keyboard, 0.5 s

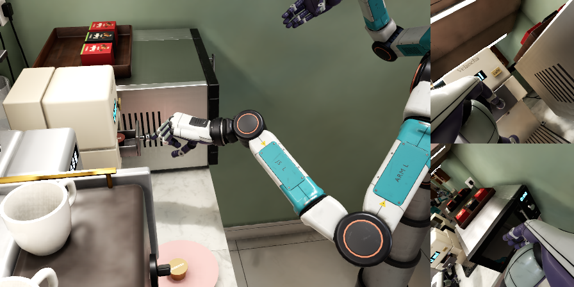R 253 320 1143, -54 35 -77, -68 36 64, 93, tips 15 -10 122, 21 103 119, 4 105 123, -13 105 119, -28 101 98. L -116 534 784, -65 75 12, 74 66 -14, 29, tips 15 -14 122, 15 -80 123, 6 -36 87, -9 -31 78, -18 -32 70. Camera 749, 1 56 83, 100 -1 0

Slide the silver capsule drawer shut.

L> a33 s6 index 1 -1 -1
